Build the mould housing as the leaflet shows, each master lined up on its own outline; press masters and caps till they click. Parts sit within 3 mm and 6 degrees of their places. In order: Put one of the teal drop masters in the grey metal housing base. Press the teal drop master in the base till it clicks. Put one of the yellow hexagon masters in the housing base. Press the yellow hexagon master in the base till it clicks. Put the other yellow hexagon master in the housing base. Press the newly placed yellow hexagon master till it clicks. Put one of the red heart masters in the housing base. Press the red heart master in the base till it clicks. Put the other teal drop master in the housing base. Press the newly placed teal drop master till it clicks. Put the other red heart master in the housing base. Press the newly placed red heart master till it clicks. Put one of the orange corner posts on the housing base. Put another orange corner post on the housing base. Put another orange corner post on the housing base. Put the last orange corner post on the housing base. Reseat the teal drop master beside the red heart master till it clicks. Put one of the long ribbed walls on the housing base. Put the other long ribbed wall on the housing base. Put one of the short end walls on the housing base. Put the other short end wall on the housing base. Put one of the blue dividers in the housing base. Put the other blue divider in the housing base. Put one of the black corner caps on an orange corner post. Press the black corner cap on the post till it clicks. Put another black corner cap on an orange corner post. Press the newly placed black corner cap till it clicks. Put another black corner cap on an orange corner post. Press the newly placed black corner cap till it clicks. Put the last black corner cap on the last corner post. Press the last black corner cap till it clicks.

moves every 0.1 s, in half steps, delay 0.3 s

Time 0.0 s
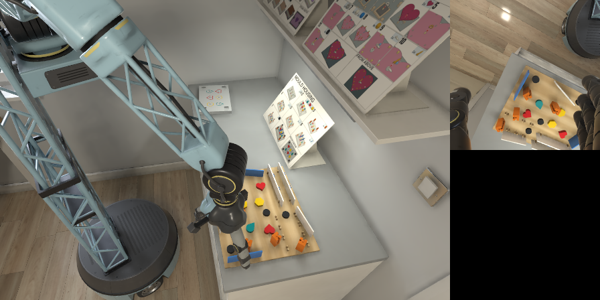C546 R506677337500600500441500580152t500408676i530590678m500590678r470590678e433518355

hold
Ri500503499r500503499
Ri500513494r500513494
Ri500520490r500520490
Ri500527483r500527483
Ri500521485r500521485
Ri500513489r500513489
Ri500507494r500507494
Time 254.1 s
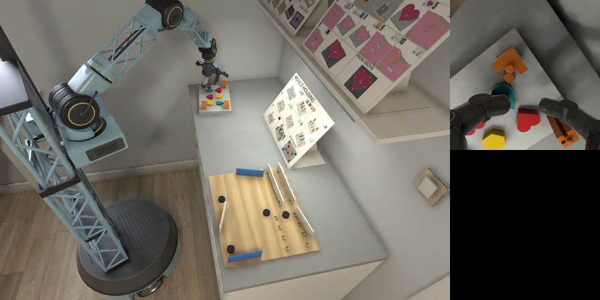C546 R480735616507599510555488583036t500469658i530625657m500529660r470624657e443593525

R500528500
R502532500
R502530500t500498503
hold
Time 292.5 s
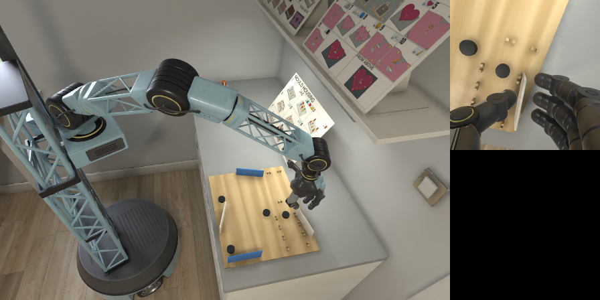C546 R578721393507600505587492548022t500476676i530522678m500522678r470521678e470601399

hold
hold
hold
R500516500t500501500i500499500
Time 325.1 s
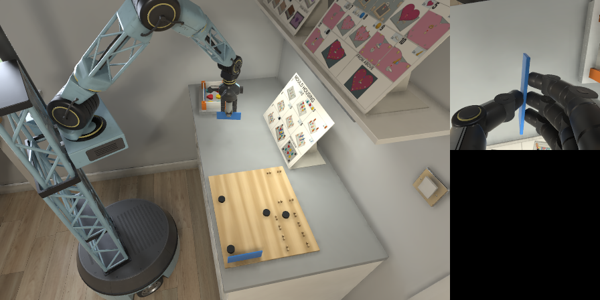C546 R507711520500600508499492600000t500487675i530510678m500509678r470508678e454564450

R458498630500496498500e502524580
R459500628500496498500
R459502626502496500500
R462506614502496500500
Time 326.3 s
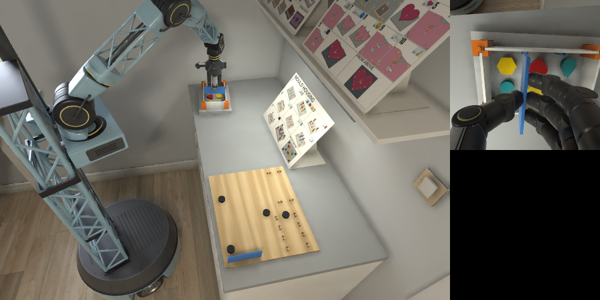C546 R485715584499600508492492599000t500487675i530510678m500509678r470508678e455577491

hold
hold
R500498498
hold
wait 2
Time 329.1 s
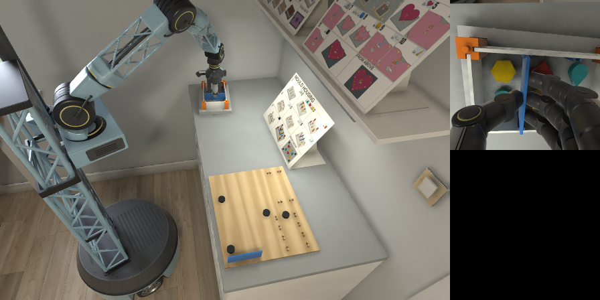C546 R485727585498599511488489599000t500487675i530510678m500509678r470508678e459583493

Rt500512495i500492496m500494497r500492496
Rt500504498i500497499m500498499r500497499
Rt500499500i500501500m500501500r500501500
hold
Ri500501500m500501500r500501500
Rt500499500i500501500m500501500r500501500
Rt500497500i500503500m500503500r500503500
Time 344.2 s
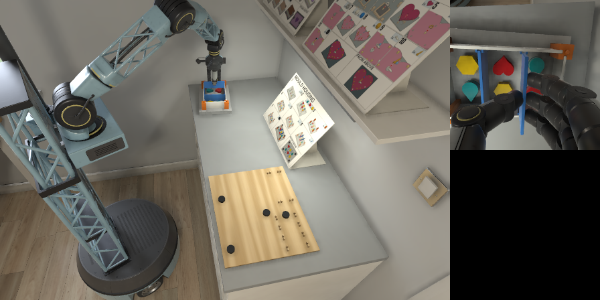C546 R484717603498599510490489599000t500486675i530509678m500509677r470509678e457587501

R500506500
hold
hold
hold
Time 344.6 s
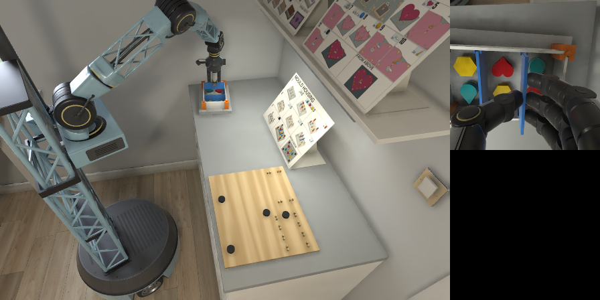C546 R484719603497599511490489599000t500486675i530509678m500509677r470509678e457588501

R500510500
R500524500t500517492i500489495r500491496
R500536500
R500538500
R498534500
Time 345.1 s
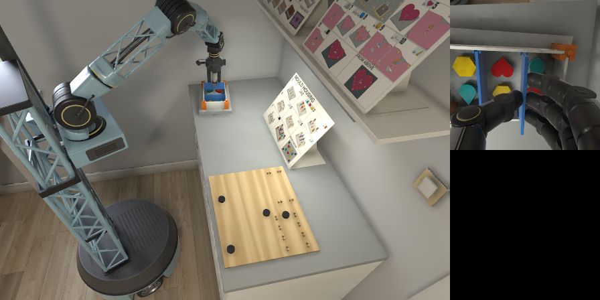C546 R484720603498599511490489599000t500486675i530509678m500509677r470509678e458588502

R498526500
R500514500
hold
hold
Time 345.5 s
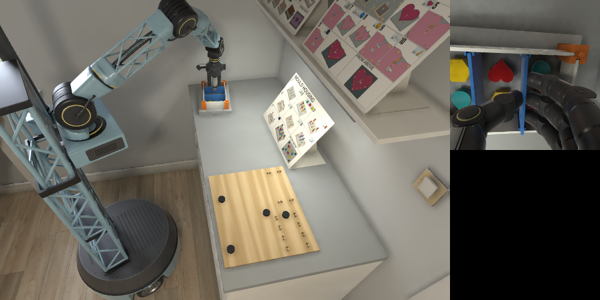C546 R484727603497599511490489599000t500486675i530509678m500509677r470509678e459592504

hold
Rt500509497i500494498m500496499r500495499
Rt500499500i500499500m500499500r500499500
Ri500501500m500501500r500501500
hold
Rt500500499i500501500m500501500r500501500
Rt500499500i500501500m500501500r500501500
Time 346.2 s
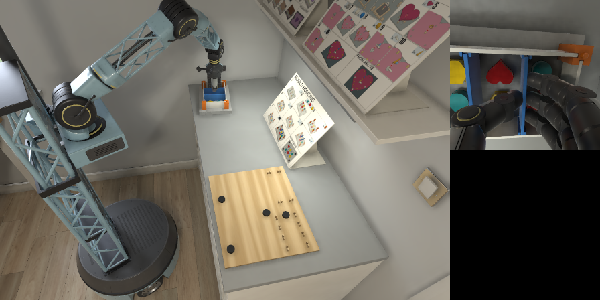C546 R484729603498599511490489599001t500486675i530509678m500510678r470509678e459593504

Rt500495500i500505500m500506500r500505500
Rt500492501i500509500m500508500r500509500
hold
Rt500497500
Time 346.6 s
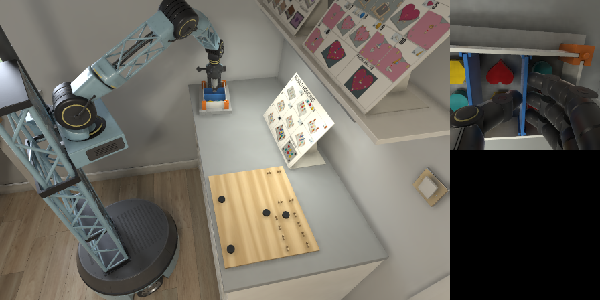C546 R484729603498599511490489599004t500484675i530511678m500511678r470511678e459593504

Rt500501500
Rt500501500m500501500
hold
hold
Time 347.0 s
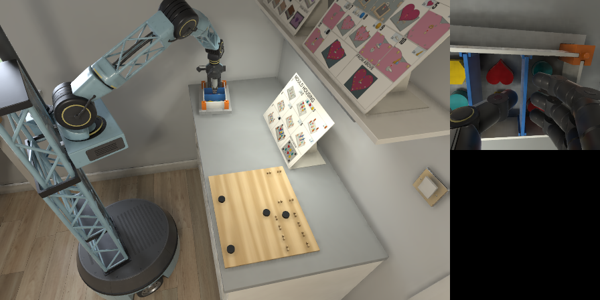C546 R484729603497599511490489599018t500477676i530519678m500519678r470519678e459593504

R498486500
R498468500498500500500
R500444500494500499500
R500434502490500498500
R500444502486500497500e480484514
R500466502484500496500
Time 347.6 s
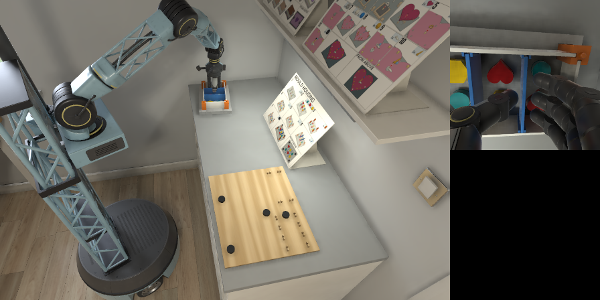C546 R484726602498599511491489599018t500478676i530520678m500519678r470520678e458591504

R500486502488500497500
hold
hold
hold
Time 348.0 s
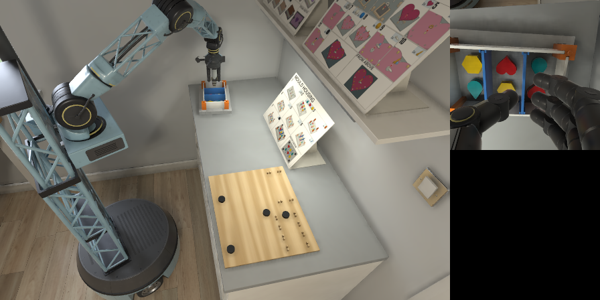C546 R484716603499600504490496599018t500478676i530520678m500519678r470520678e454587505

hold
Rt500497502i500505502m500504502r500505501
Rt500480507i500521505m500521506r500532506
Rt500460507i500570499m500545506r500567500
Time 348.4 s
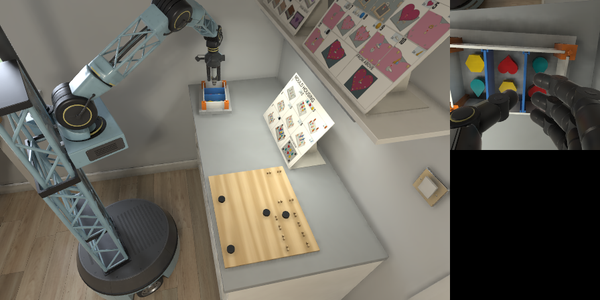C546 R484715603500600500490500600018t500478676i530520678m500519678r470520678e453587507

Rt500442501i500582488m500555500r500589481
Rt500449495i500567480m500550494r500572472
Rm500530493
Rt500480494i500516490r500515489
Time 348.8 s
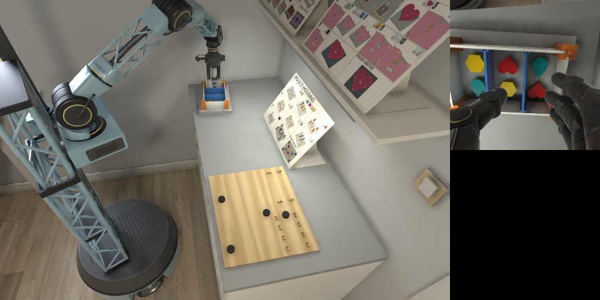C546 R484715603500600500490500600075t500453683i530565684m500551685r470568684e453588507

Ri500512491r500505496
Rt500495498i500510492
R501498496t500503499i500507494m500497500
R505494489t500507500m500493500
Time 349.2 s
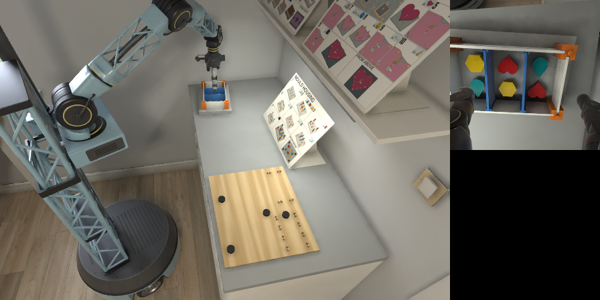C546 R484715603500600500490500600152t500412678i530614665m500589679r470623658e453587507

R509492471500502500500t500509499m500490500
R516494446t500510499m500490500
R521498425500504502500t500509500m500490500
R526500414500506502500t500508500m500490500
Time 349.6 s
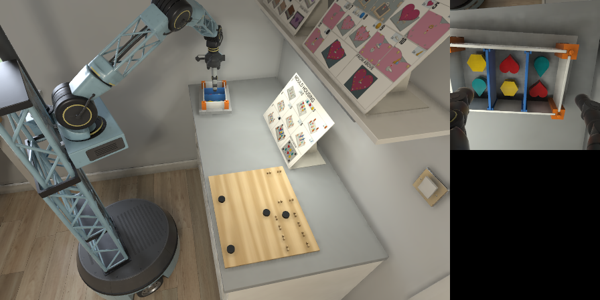C546 R484714601500600500490500600148t500413677i530624657m500585678r470622659e453587506

R527500410500506500500t500507500m500490500
R529500408500506500500t500506500m500489500e510472439
R527498408t500507500m500489500e510476437
R527500408498504502500t500507500m500489500e507476440
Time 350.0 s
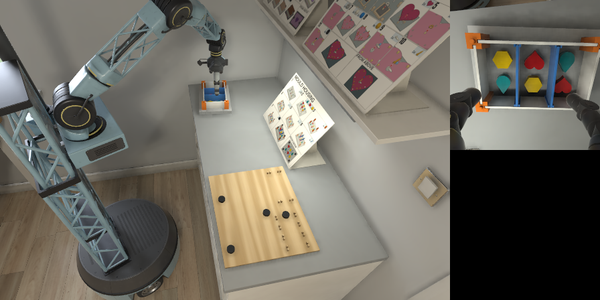C546 R489714586500600500494500600124t500424677i530624657m500571678r470622660e455581497

R527500410498506500500t500508499m500489500e505476444
R527500408500506500500t500508499m500489500e503476443
R529500408500506502500t500509499m500489497e503478441
R529500408500506502500t500509500m500489492e503482443
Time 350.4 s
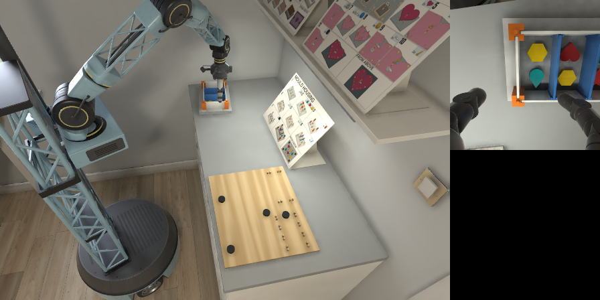C546 R494714568500600500497500600103t500431677i530624657m500558678r470622660e456575485

R527500410498506500500t500509500m500489488e500482445
R525500407498504500500t500509500m500490485
R527498408500504500500t500509500m500490490
R529498408500506500500t500510495m500496495
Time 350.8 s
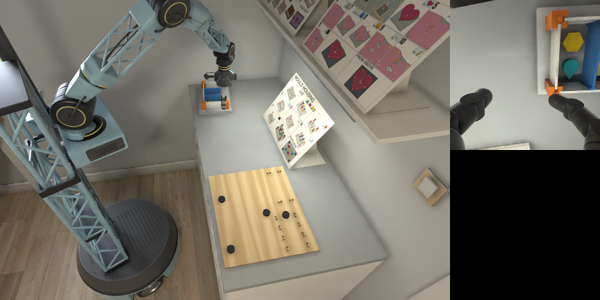C546 R500714550500600501501499600078t500441676i530624657m500543673r470622660e457571473

R527500410500506500500t500511490m500496499
R527500410498506502500t500511485
R527500408498506502500t500510486
R527500408t500508492m500499499
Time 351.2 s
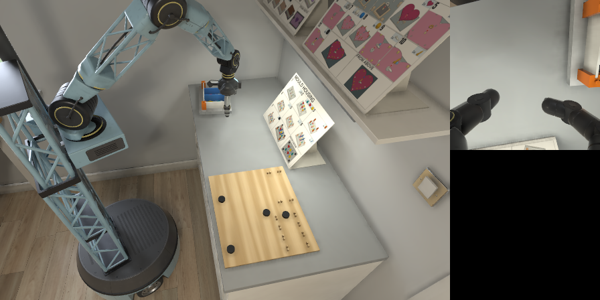C546 R506714531500600501504499600056t500453674i530624657m500533661r470622660e456567462

R527500408500506500500t500501503i500498502m500494498r500501499e497494442
R527500408500506500500t500495505i500501500m500500499r500503497
R527500408500506500500t500499499r500503497
R527500410500504500500t500503496m500503501
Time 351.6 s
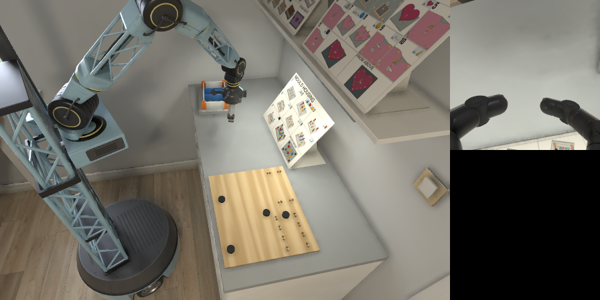C546 R511714515500600500507500600042t500465659i530624657m500530660r470622660e456565451

R527500408500504500500t500505496
R528500406498506500500t500502499i500499500m500495499r500502498
R527500408498506500500t500507497i500497503m500487495r500499501
R527500410500506500500t500501499i500503497m500501500r500505496e495504448
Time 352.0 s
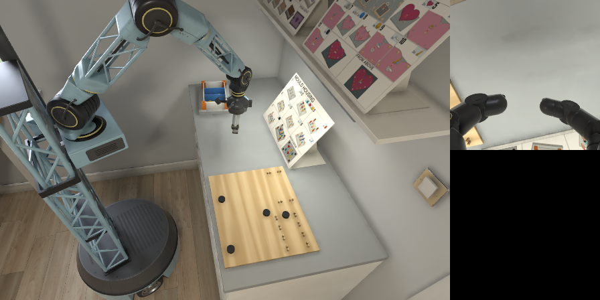C546 R517714494500600501511499599042t500465659i530624658m500530660r470621660e455564440

R527500410500506500500i500505496r500505496e496508444
R527500408t500499501
R527500410500504500500t500499501i500501499
R527500410500506500500
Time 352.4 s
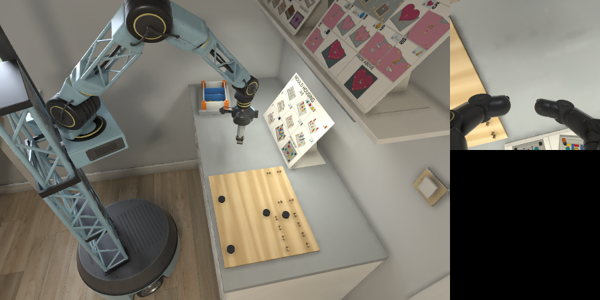C546 R523714476500600500516500599033t500469657i530623659m500525658r470622660e454564430

R527500408498506500500
R527500408498506500500i500502498
R527500410
R527502408500506500500
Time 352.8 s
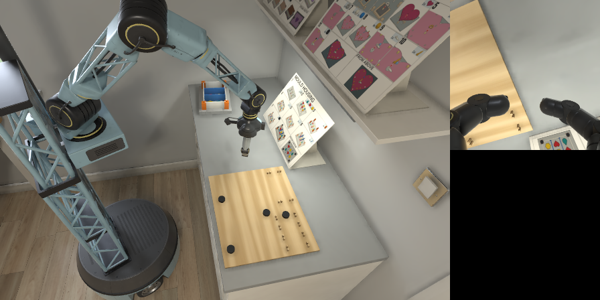C546 R529714457500600501519499598039t500467658i530623659m500530660r470624657e453566419

R527506410500506500500i500503497e501520451
R527510410500506500500
R527514410500504500500
R527516410498504500500
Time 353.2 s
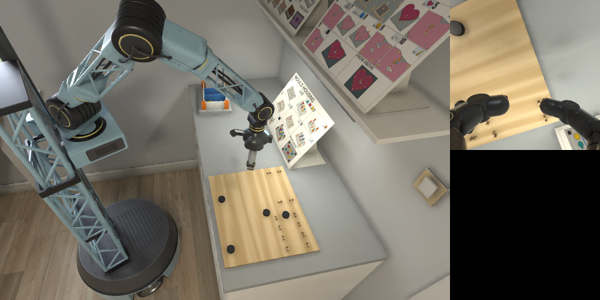C546 R534714441500600500522500598039t500467658i530623659m500530660r470625657e452568411

R526520412498506500500
R526526414498506500500
R523534415500506500500
R523540417
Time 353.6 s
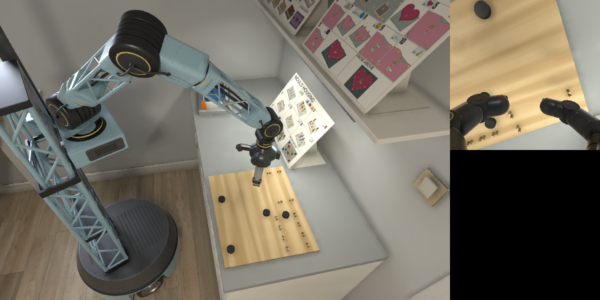C546 R540717420500600500526500597039t500467658i530622659m500530660r470625657e453574401

R522548423500504498500e514550458
R519558435498504498500e517554463
R515550454e516542477
R507528479
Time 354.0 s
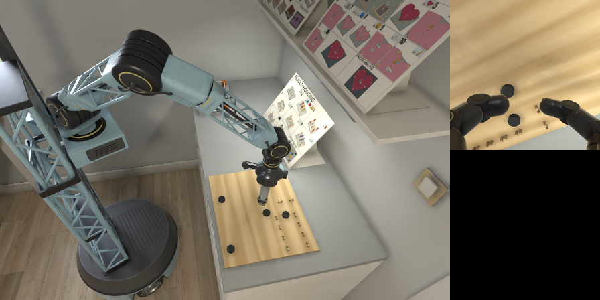C546 R545724403499600500529500596039t500467658i530622659m500530660r470625657e455581394

hold
hold
hold
R501514496
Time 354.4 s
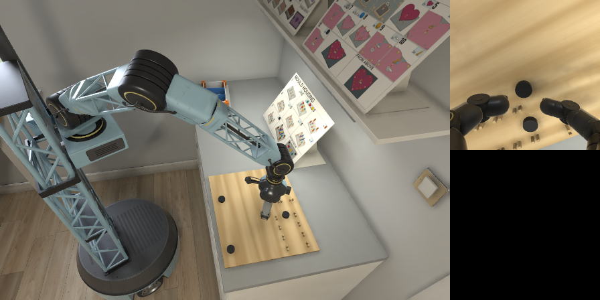C546 R548733395500600500531500595039t500467658i530622659m500530660r470625657e458590388

R501524494
R501522496
R502510498
hold
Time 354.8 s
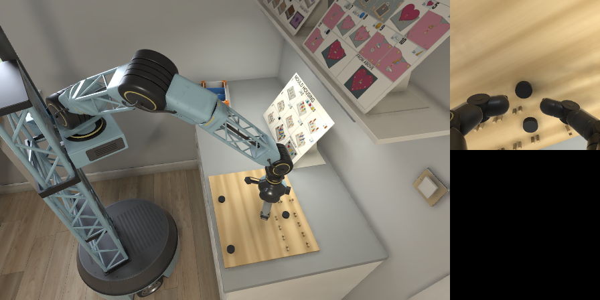C546 R548734395500600500531500595039t500467658i530622659m500530660r470625657e458590388

hold
R500508500
R498518500
R498530500
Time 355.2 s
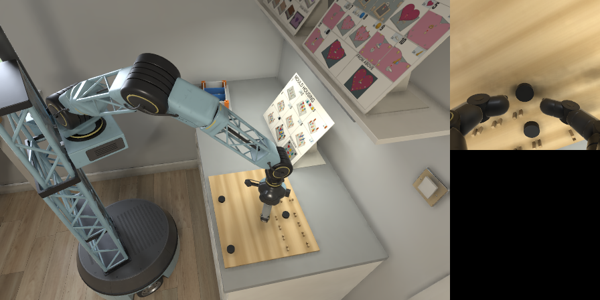C546 R548736395500600500531500595039t500467658i530622659m500530660r470625657e460592388

R500534500
R500528502
R500518502
R500508500
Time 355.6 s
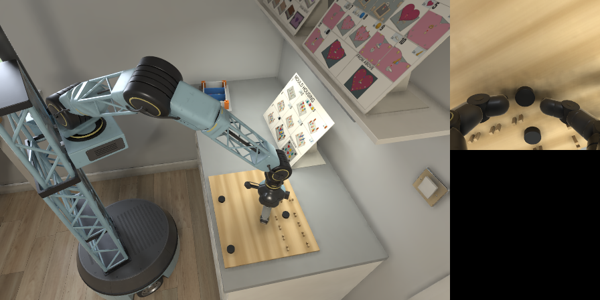C546 R548741394500600500531500595039t500467658i530622659m500530660r470625657e461594388

hold
hold
Rt500504500i500502498m500497501
Rt500505500m500496501
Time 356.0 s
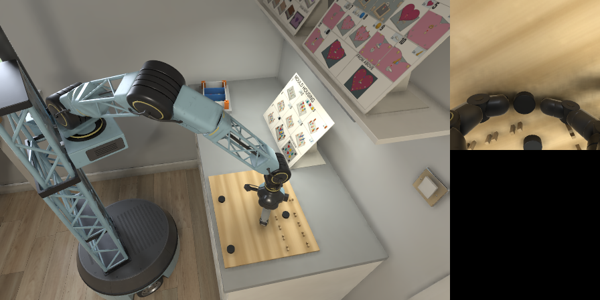C546 R548744395500600500531500595039t500467658i530622659m500530659r470625657e462597388

Rt500505500m500496501
Rt500504500m500495500
Rm500495500
Rt500503500m500495500
Rt500503500m500496500
Rt500499499m500499499r500499501
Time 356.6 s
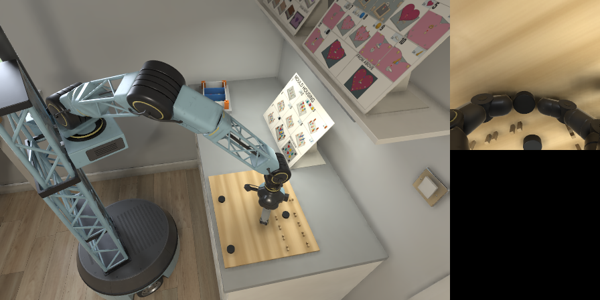C546 R548744395500600500531500595030t500472658i530622660m500526660r470625657e462597388

Rt500501498i500499500m500496498r500496503
Rt500502498i500495504m500494497r500493506
R498496500i500492506m500495498r500493506
R498488498t500504499i500491507m500494498r500492506
R497474503i500492506r500492506
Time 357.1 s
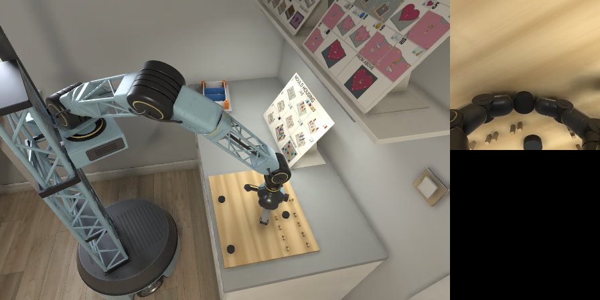C546 R548744395500600500531500595026t500473657i530621660m500522659r470623658e462597388

R496456516498502502500r500492506
R493440541498506500500t500505499i500499501r500492505
R486436573500512500500r500492505
R479440602500516500500e488440555
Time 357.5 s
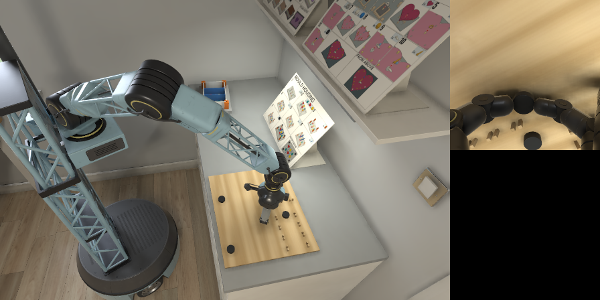C546 R548742395500600501531499595025t500473657i530612668m500521659r470615665e461595387

R474450621500516502500m500494498r500494503
R472462631500518502500
R472472633500520502500i500499500r500495502
R473480635502520500500r500495502
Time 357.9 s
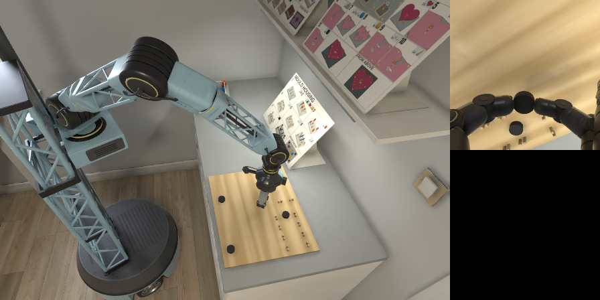C546 R545729408501600500538500593024t500474658i530608670m500521659r470605672e458584396

R471488635502518500500i500498501r500495502
R471494637502518500500i500495503e507478577
R472496639500520502500i500494504e509484580
R473500637500520502500
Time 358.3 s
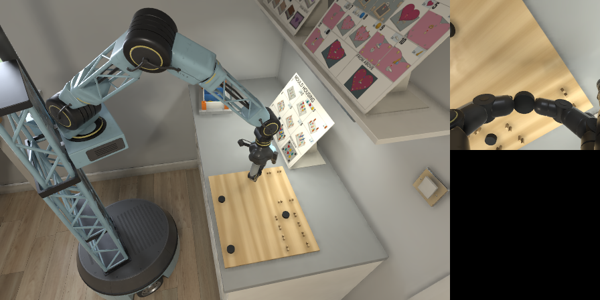C546 R539723434500600500550500587024t500474658i530607671m500521659r470598675e458574412

R473500637502520500500
R471500637502518500500i500501499
R471498637500518500500
R471500637500518500500
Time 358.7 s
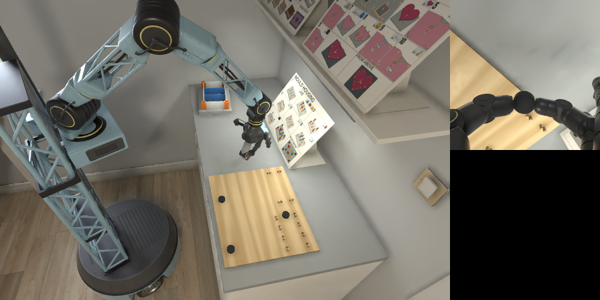C546 R533722462500600499561501579024t500474658i530602674m500521659r470595676e459570429

R473500637500520500500i500498501
R471500637502520500500e499504584
R471500637502520500500e497508584
R471500635500518500500e493510585
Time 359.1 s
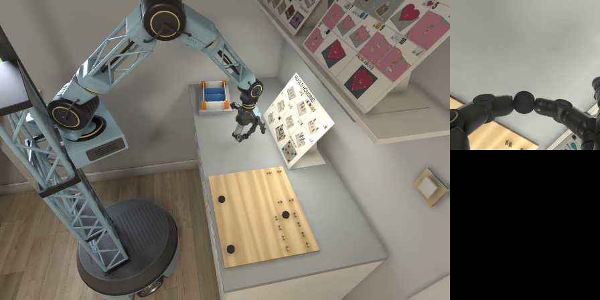C546 R527722490500600500572501570024t500474658i530603673m500521659r470595676e460569447

R473498637500518498500e490514588
R471498639500520498500e490516588
R471500637502520498500
R471500635502520500500
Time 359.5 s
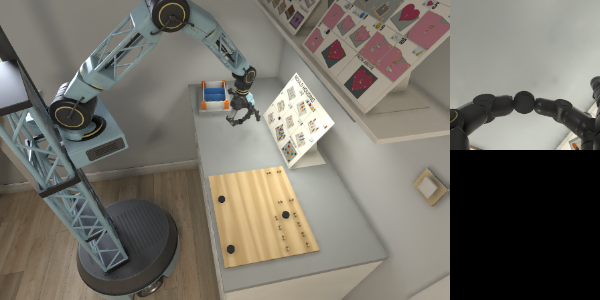C546 R521723517499600500581501559024t500474658i530600674m500521659r470595676e459571465

R471500635500518500500
R471498637500518500500
R471500637500520498500
R471500637502520498500
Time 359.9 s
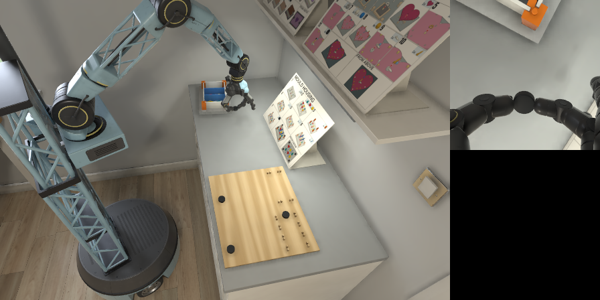C546 R515722545500600500588500547024t500474658i530600674m500521659r470595676e457575483

R471500637502518498500e483544582
R471500637500518498500e482550580
R471498637500520500500e479556583
R471500635502520500500
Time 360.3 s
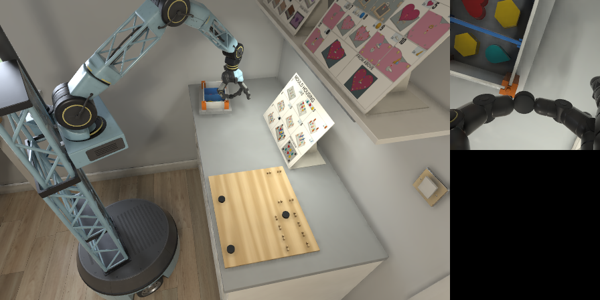C546 R509722572500600500594500534024t500474658i530600674m500521659r470595676e452581501

R472500631502518498500
R475502617500516498500
R478500598500514498500
R485506566502510498500
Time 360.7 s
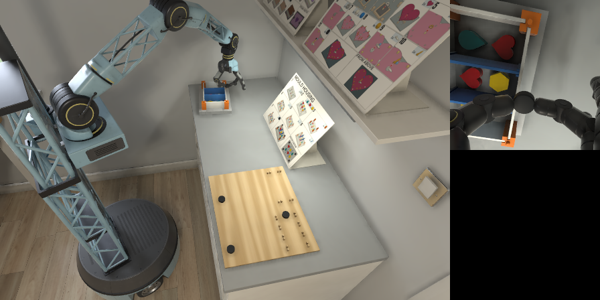C546 R503722600499600500598501520024t500474658i530600674m500521659r470595676e448593518

R492514535
R499516514
hold
R500502500
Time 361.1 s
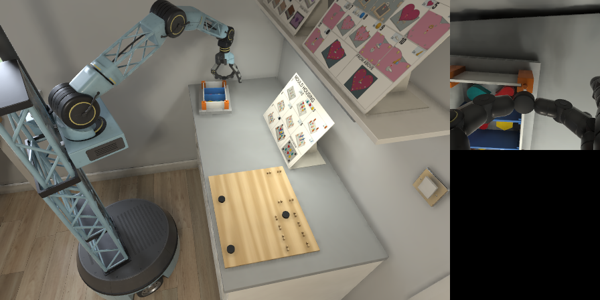C546 R499723620500600499599500511024t500474658i530600674m500521659r470595676e443605531

R500498498500502500500
hold
R500500500
hold
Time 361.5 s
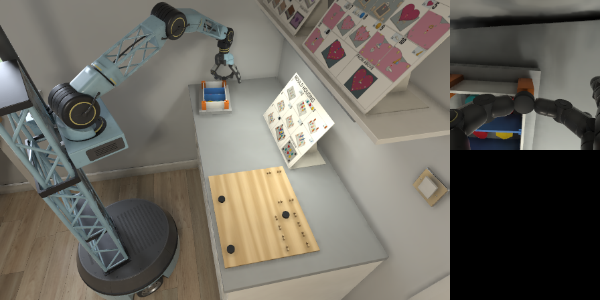C546 R498725622500600500599500510024t500474658i530600674m500521659r470595676e443607533

R502502498503500503500
R504504499505500505500
R505508497505502505500
R502506500
